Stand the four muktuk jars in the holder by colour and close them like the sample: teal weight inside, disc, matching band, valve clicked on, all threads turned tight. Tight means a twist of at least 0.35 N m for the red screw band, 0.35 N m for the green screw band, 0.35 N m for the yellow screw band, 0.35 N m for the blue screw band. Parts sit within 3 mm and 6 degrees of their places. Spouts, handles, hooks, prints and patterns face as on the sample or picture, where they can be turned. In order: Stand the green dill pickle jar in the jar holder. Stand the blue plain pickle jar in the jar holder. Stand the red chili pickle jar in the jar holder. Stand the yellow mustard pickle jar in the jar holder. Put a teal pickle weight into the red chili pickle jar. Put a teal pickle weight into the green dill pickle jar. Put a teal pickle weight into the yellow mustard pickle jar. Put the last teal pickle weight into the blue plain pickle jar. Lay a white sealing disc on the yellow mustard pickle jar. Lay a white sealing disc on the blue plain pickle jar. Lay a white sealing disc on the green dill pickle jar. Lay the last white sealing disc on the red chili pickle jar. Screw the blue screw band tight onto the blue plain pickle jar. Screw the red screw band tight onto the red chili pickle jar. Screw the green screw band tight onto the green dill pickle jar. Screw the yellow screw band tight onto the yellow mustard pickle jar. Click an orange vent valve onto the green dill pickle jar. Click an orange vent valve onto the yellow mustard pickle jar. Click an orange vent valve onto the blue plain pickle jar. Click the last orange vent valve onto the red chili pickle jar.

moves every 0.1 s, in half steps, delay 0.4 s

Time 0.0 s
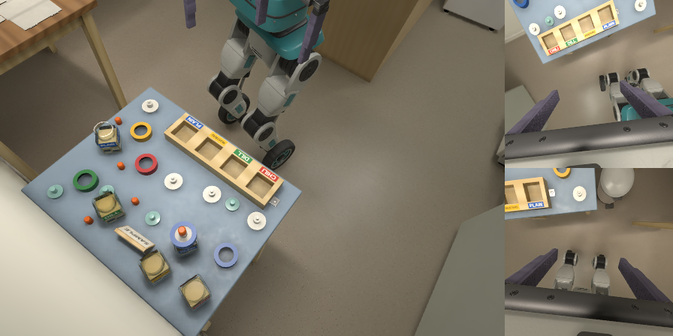C562 R461644442500600500437500577128e420587504 L525621393500600500437500577128e599567396

hold
B500500503
B500500510
B500500520
R502500499 L502500499 B500500530
B500500540
B500500549
B500500556
L503500501 B500500562
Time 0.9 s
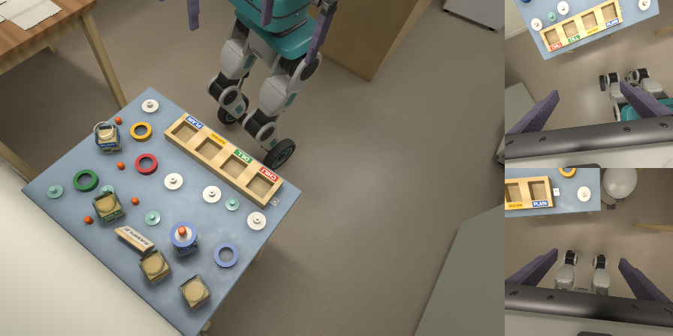C562 R463644439500600500433500575128e420587501 L530621393500600500433500574128e602567398

R502500499 B500500568
B500500573
B500500576
B500500578
B500500579
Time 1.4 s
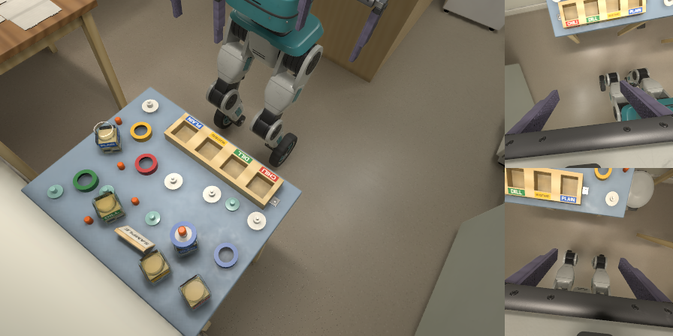C562 R478644426500600500419500559128e422587479 L553621395500600500419500559128e621567414

B500500578
B500500576
B500500573
B500500568
B500500562
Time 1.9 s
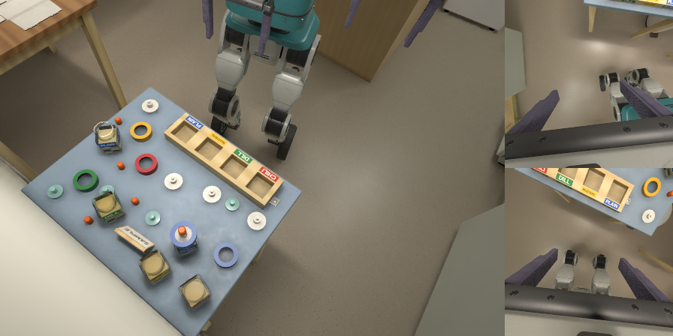C562 R504644414500600500406500533128e434587448 L584621406500600500405500533128e644567444

B500500555
B500500548
B500500539
L499500498 B500500530
R497500499 B500500520
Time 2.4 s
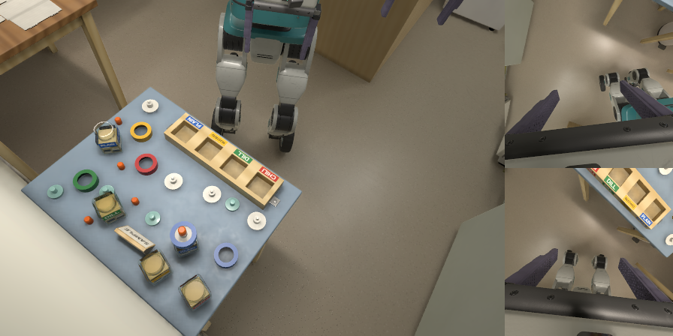C562 R530644410500600500400500505128e456587420 L609621424500600500400500505128e656567481

B500500510
L497500499 B503500503
B511500500
B521500499
R499502496 B532500499
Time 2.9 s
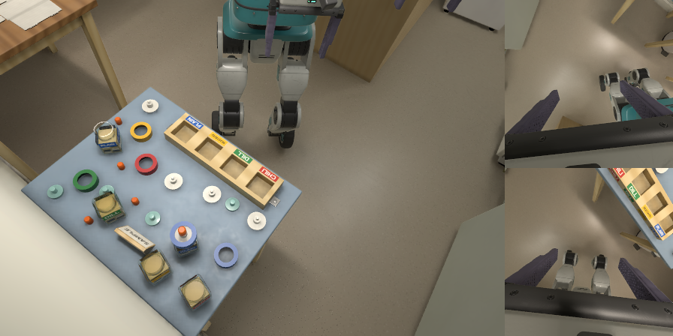C562 R539644410500600500400500495128e465587413 L617621433500600500400500495128e658567494

B542500500
L501500497 B550500500
B556500500
B561500500
B564500500
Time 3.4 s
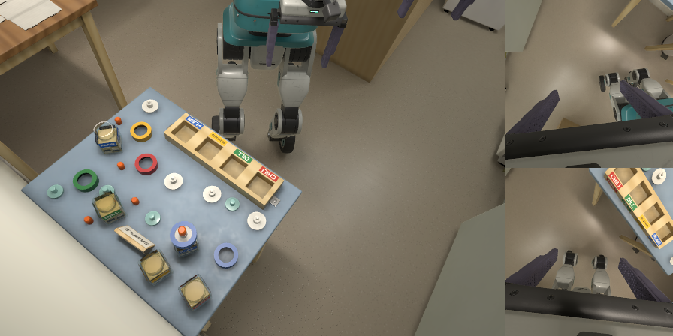C562 R539644399500600500400500495128e465587405 L617621422500600500400500495128e658567485

B565500499
B565500499
B564500500
B560500500
B554500500
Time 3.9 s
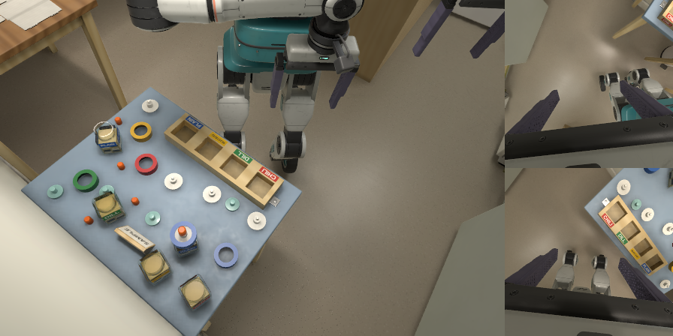C562 R541644366500600500400500495128e466587373 L619621389500600500400500495128e660567454

B547500500
B539500500
B530500499
B520500499
B509500500
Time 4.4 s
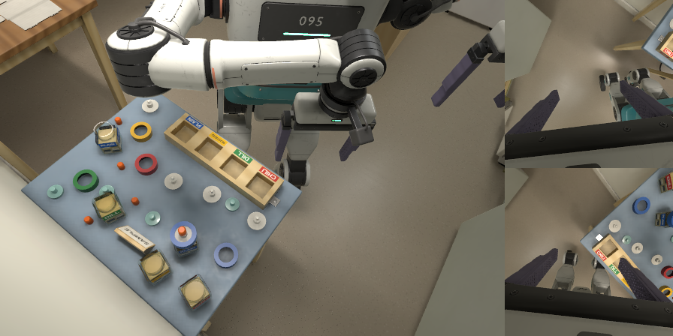C562 R542645333500600500400500495128e468587339 L620621355500600500400500495128e661567419

B502500496
B499500487
B500500474
L498500497 B500500462
R497500499 B500500452
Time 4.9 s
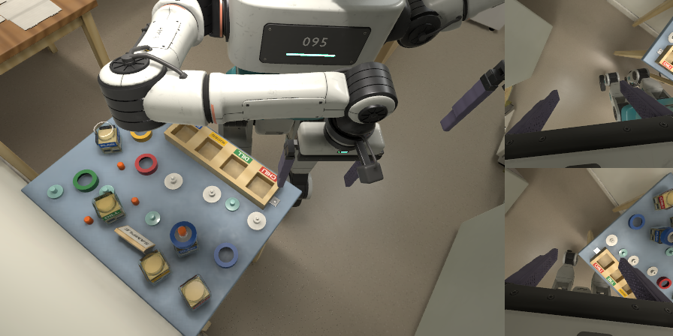C562 R543645321500600500400500495128e469588325 L621621343500600500400500495128e662567405

B500500443
B501500435
L499500498 B501500430
B500500426
B500500425
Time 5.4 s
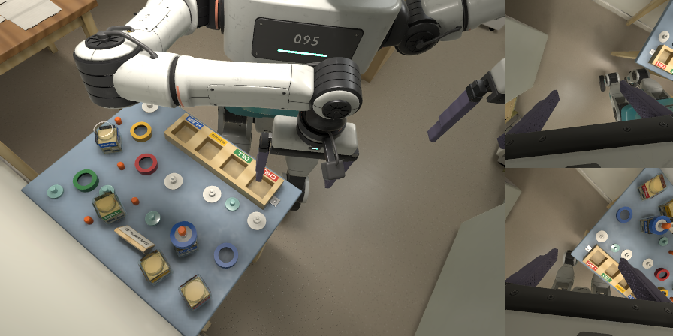C562 R530644322500600500400500509128e459587333 L610621333500600500400500508128e660566391

R498500501 B500500425
B500500428
B500500433
B500500440
B500500448
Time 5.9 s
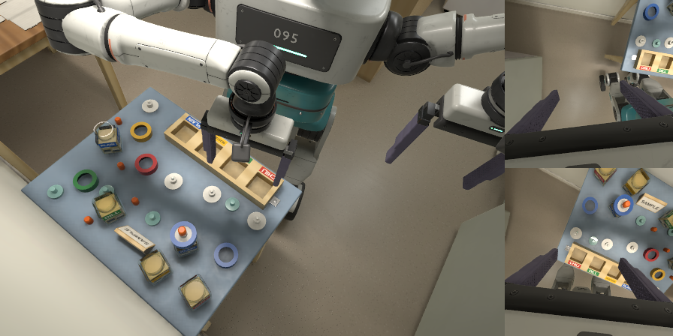C562 R505644327500600500407500536128e440587357 L585621316500600500407500536128e649566358

R502500499 B500500457
B500500468
L503500501 B500500480
R502500499
hold
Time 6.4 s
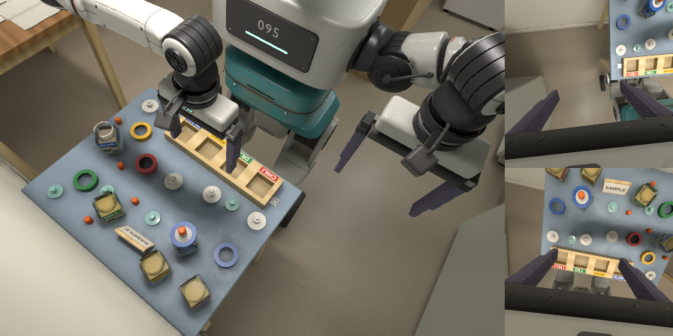C562 R485644337500600500417500557128e428588383 L560621307500600500417500556128e632566332

R502500499
hold
L500500500
hold
hold
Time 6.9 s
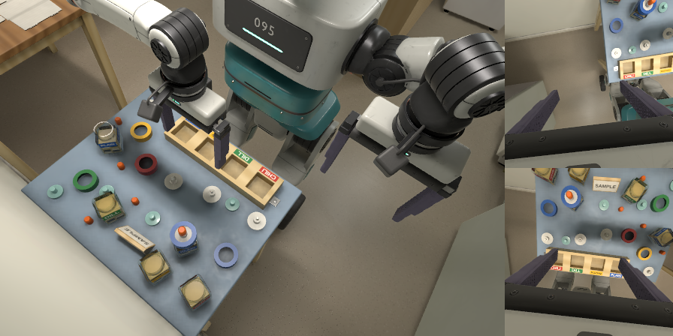C562 R482644339500600500420500561128e427588390 L556621306500600500420500560128e626566326

L502500499
L507502496500498500500
L517508486499494503500
L531516477499490503500e527532501
L541526471499488503500e533542502
L545536470499488503500e536558500
L545546470502488503500e534572494
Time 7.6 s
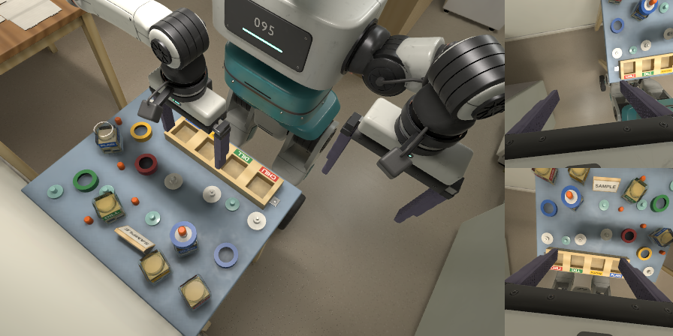C562 R481644339500600500420500561128e427588390 L557621305500600500420500559128e627567326

L539556472504490502500e528580489
L528564474503492501500e520586482
L515570478503496501500
L501570483502502499500e495584470
L487566487501508497500e481576464
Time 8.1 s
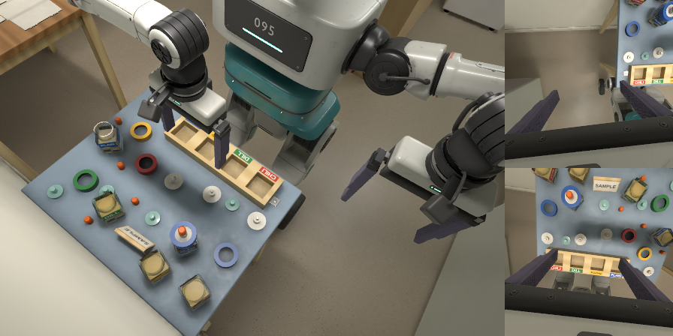C562 R482644339500600500420500561128e427588390 L568631297496600501414496550128e636582326

Re502500499 L475558490499510496500e472572461
L467550493499512496500e466562460
L464538493497512495500
L468530495495512496500
L472520497496510498500e471522478
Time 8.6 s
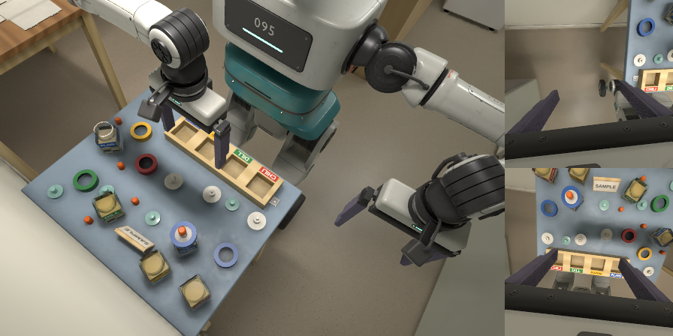C562 R482644339500600500420500561128e427587390 L568649292496600503414495551128e637606318

L483512499496506498500
L490506499
hold
hold
hold
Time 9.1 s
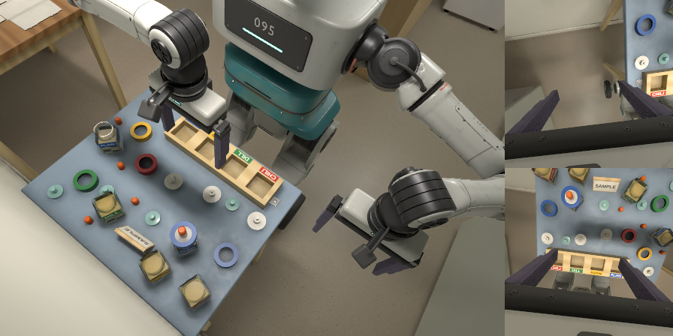C562 R482644339500600500420500561128e427587390 L560658291500600501420499560128e627619309

R478510493500506500460
R457524485500512500460
R438536479500514500460
R425540473500514500500
R419544472500514500460
R416546471500514500472
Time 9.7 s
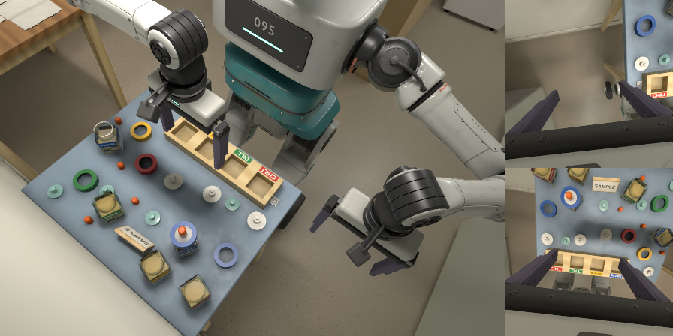C562 R478646338500600500422500563128e425589391 L559658291500600500420500560128e626619309

R416544471498514501500
R418544473498514501500
R419544472498512501500
R416546471499514503500
R421546471501514502500
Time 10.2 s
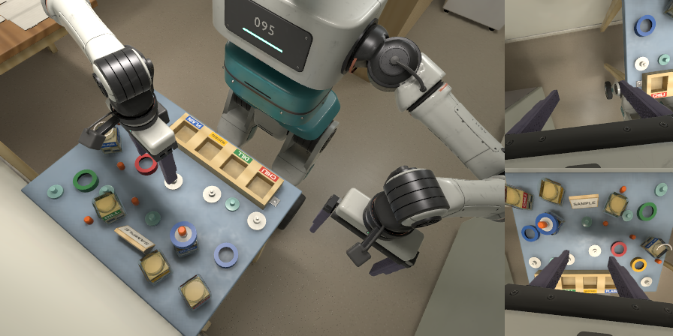C562 R460657331501600500430500572072e420596395 L559658291500600500420500560128e626619309

R427544474500514500500
R447540482498514501500
R466532489498512501500
R484518494498508501500
hold
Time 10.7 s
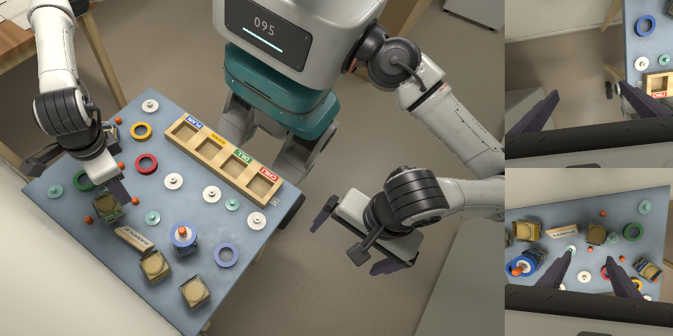C562 R437669324500600501441500580072e418603396 L559658291500600500420500560128e626619309

hold
hold
R500518500
R501538502
R501554502
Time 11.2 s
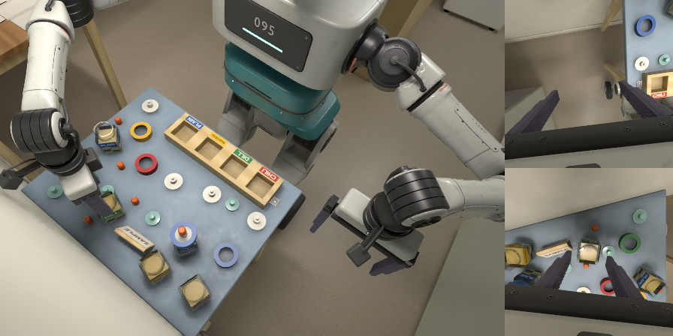C562 R428676321500600500448500585072e418607395 L559658291500600500420500560128e626619309

R500560500
R500552500
R500536500
R502518499
hold
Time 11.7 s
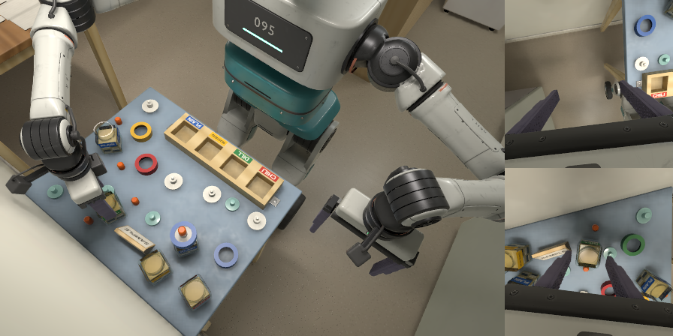C562 R428683321500600500448500585072e418610395 L559658291500600500420500560128e626619309

hold
R500500500500500500473
hold
hold
hold
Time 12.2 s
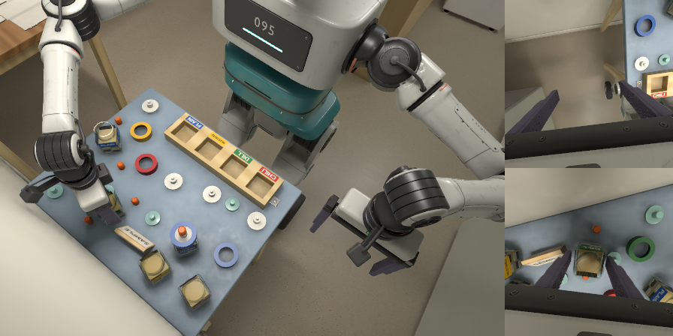C562 R429692321500600500448500585072e419614395 L559658291500600500420500560128e626619309

hold
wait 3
R501472502
R505442504500498500500
R523422509500496500500
R546422520500492500500e494454509
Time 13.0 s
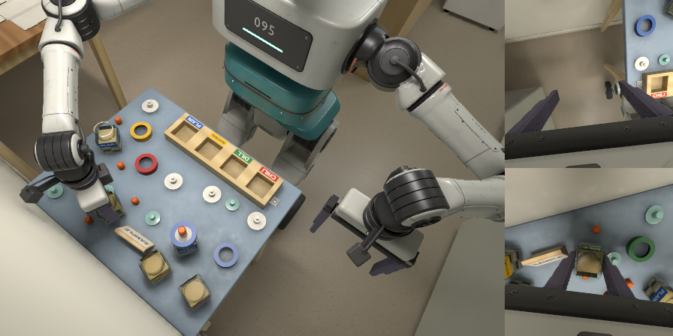C562 R429692321500600500448500585054e419614395 L559658291500600500420500560128e626619309

R570444530500488500500
R587476538500488500500
R597496542502488499500
R598502543502488499500
R600504542502488499500
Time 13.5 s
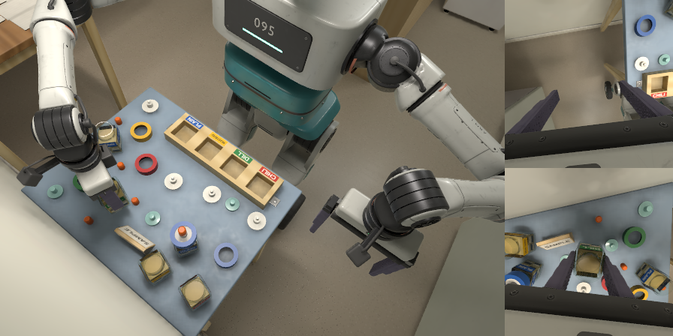C562 R436676324500600499444500583054e417607397 L559658291500600500420500560128e626620309

R600506542502488499500
R598506543502486499500
R598506543500486500500
R600506542499488498500
R597506542501488497500
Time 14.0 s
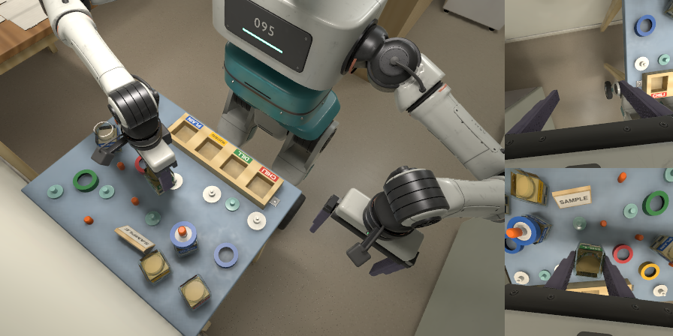C562 R462675335499600500435500576054e418604396 L559658291500600500420500560128e626620309

R594506541502488499500
R590510539502486499500e544500457
R570516530500486500500e537504466
R546518520500488500500e530506476
R523512509
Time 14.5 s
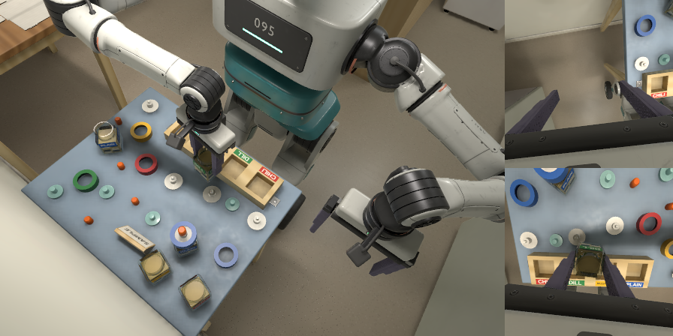C562 R489677347500600500426500567054e425605388 L559658291500600500420500560128e626620309

L500498500
hold
hold
R500500500
R500502500
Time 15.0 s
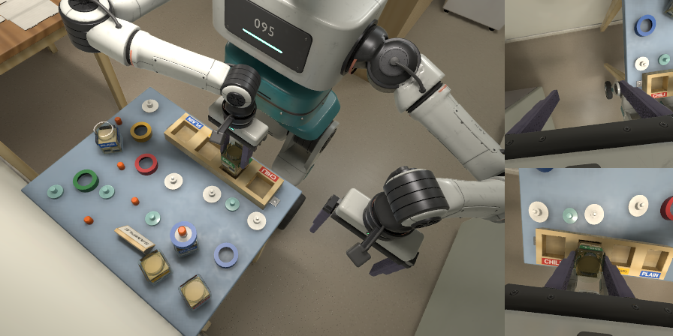C562 R503681353499600500420499560054e434606379 L559658291500600500420500560128e626620309

R501506502
R501508502
R500508500
R500510500
R500510500
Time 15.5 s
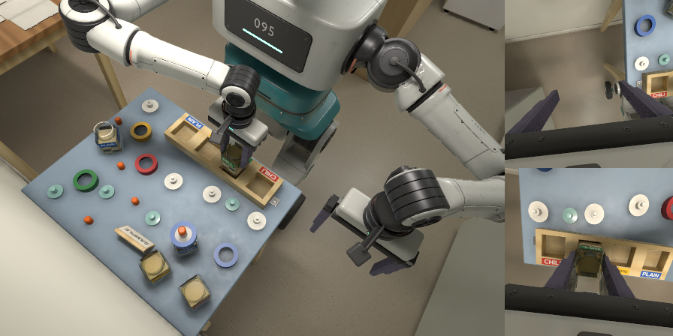C562 R503682353499600500420500560054e434606379 L559658291500600500420500560128e626620309

R500510500
R500510500
R500510500
R500510500
R500510500
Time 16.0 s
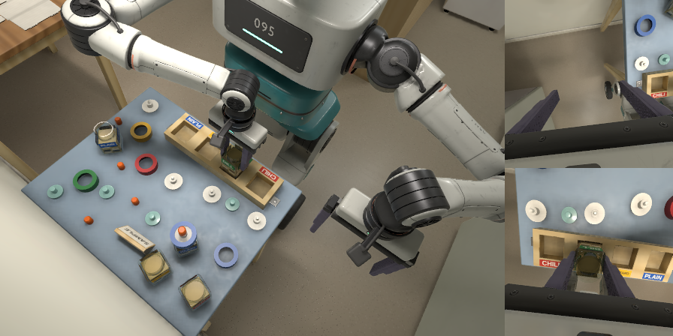C562 R503685353499600500420499560054e434608379 L559658291500600500420500560128e626620309

R500508500
R500508500
R500508500
hold
hold
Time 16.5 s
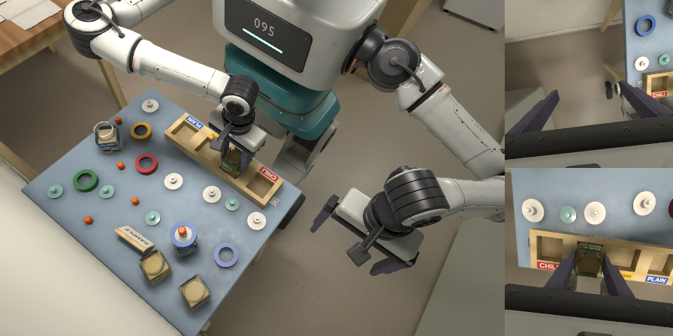C562 R503688353499600500420500560054e434610379 L559658291500600500420500560128e626620309

hold
R501500502500500500512
hold
R500500500
hold
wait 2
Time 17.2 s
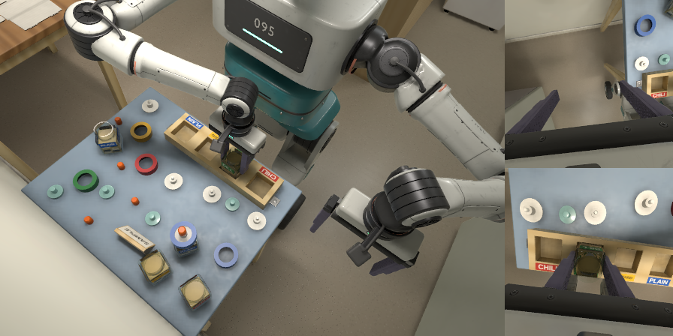C562 R503689353499600500420500560054e434611379 L559658291500600500420500560128e626620309

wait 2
R500474500
R500442500
R496418501
R485410503500504500506
R452436510500512500500
R417470516502520499500
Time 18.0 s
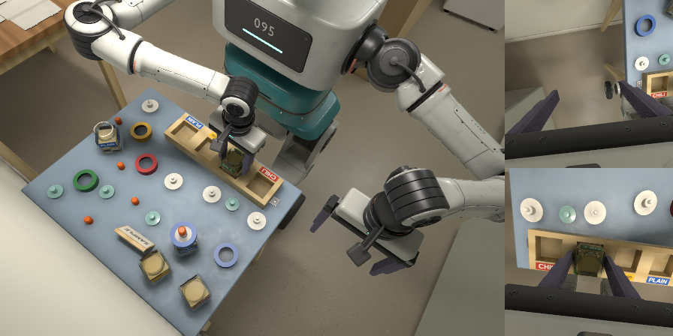C562 R503687353500600500420500560066e434609379 L559658291500600500420500560128e626620309

R399494518502524499500
R398504519500522500500
R396506520501522502500
R396506520501522502500
R396508520501522502500e456502589
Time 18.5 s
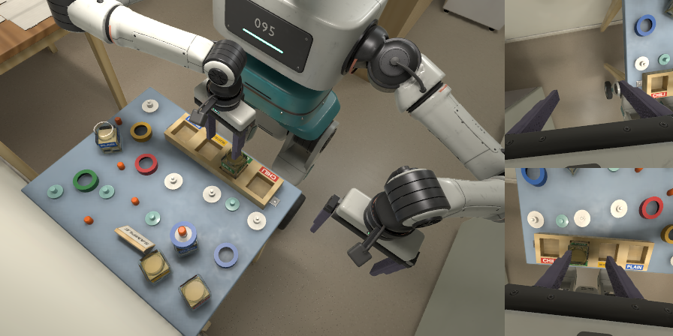C562 R493669355500600500426500567072e425601387 L559658291500600500420500560128e626620309

R396508520501524502500
R398506519500524500500
R396506520500522500500
R395506519501522502500
R395506519501522502500
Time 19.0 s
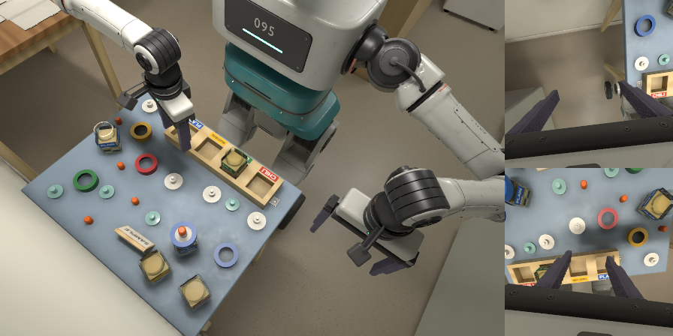C562 R464671361500600500441500581072e409603412 L559658291500600500420500560128e626620309

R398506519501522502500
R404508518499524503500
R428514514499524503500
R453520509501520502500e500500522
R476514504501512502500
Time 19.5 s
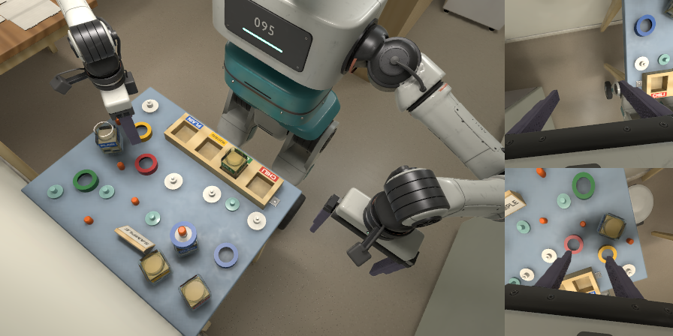C562 R433673367501600500463500593072e403606438 L559658291500600500420500560128e626619309

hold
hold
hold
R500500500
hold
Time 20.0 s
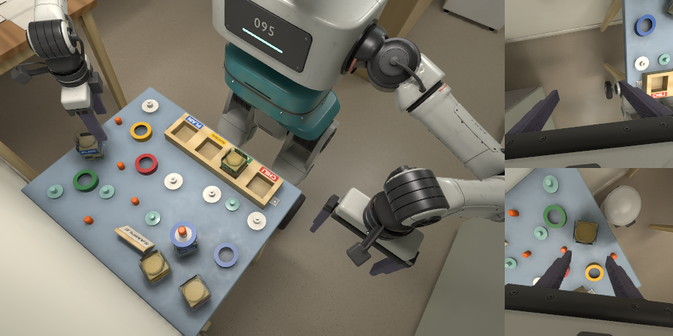C562 R418676370500600500478500598072e403607443 L559658291500600500420500560128e626620309

R492494496
R481484489
R465486480
R450496471500498500500
R448508472
R462516479500498500500
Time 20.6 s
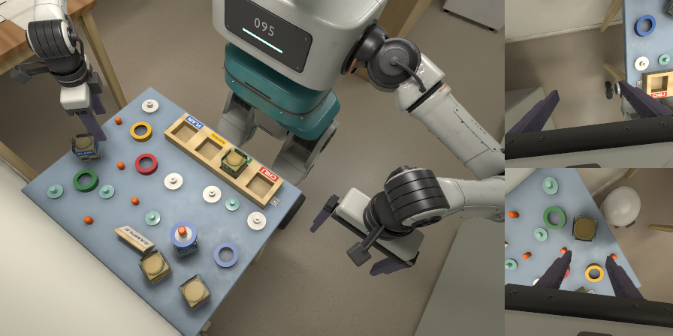C562 R418676369500600500479500598072e403606443 L559658291500600500420500560128e626620309

R478514488
R492508496
hold
hold
hold
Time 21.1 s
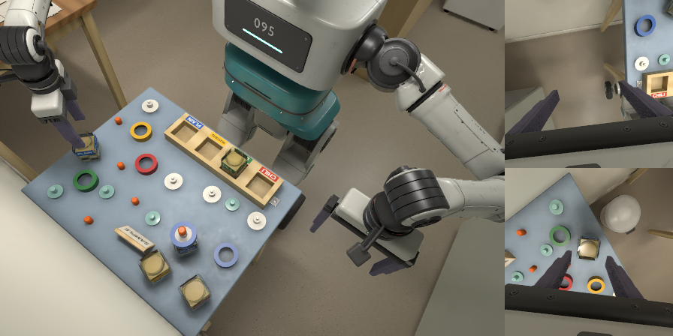C562 R406675363500600501477500597072e403607438 L559658291500600500420500560128e626620309

R500518500
R500538500
R501554502
R500558500
R500548500
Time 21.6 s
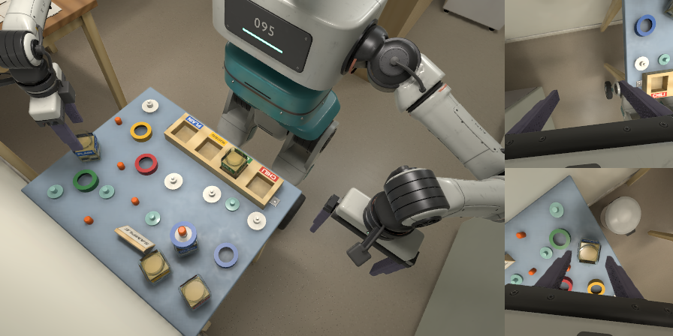C562 R405676363500600500477500597072e403607437 L559658291500600500420500560128e626620309

R500534500
R500518500
R500506500
hold
R500500500498500501473
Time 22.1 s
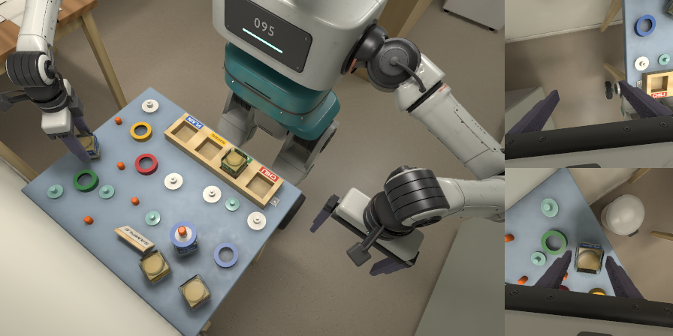C562 R405689363500600501477499597072e403612437 L559658291500600500420500560128e626620309

hold
hold
hold
hold
hold
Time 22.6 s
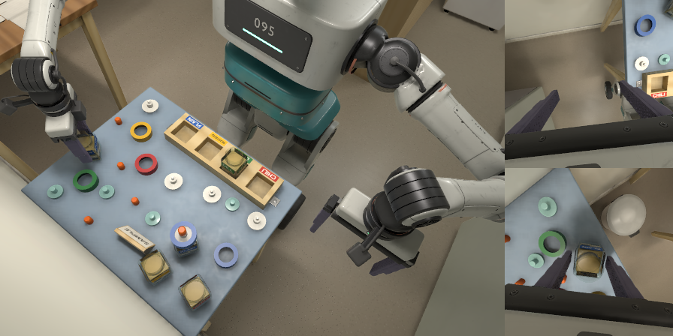C562 R406692363500600500477500597072e403613437 L559658291500600500420500560128e626620309

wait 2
R509476503500492500500
R524452508500482500500
R554446513500478500500e498476511
R581458521502474499500e499480510
R596474526502472499500e500486507
R601486527502474499500
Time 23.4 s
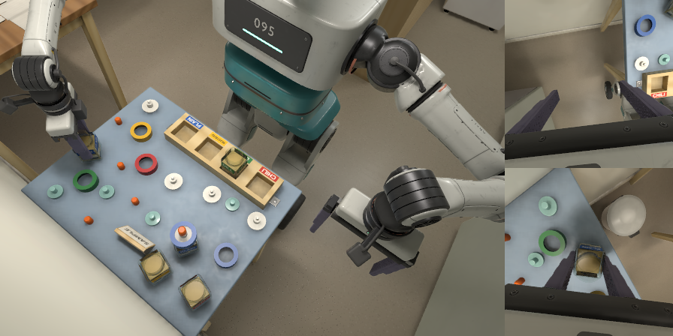C562 R406690363500600500475500597054e403612437 L559658291500600500420500560128e626620309

R602492528502474499500
R602492528501472497500
R602492528501472497500
R602492528500474500500
R601494527500474500500e506490448
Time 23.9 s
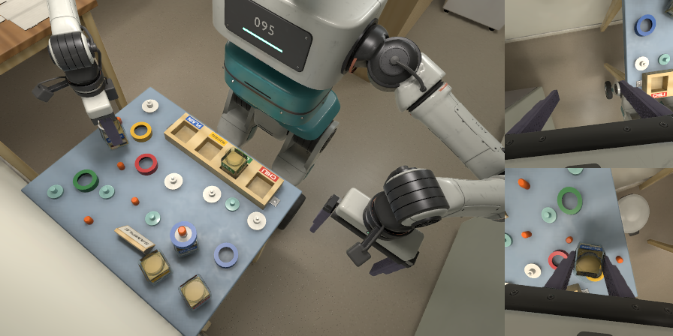C562 R428681368499600500452500588054e403608439 L559658291500600500420500560128e626619309

R596498526501474497500
R574506521501474497500
R549512513501474497500
R525510505502484499500
hold
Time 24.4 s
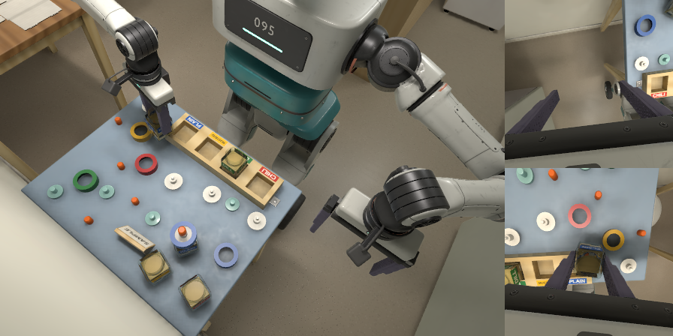C562 R456679376499600499431500573054e404607430 L559658291500600500420500560128e626620309

R500500500500500500500
hold
hold
R501502502
R501506502
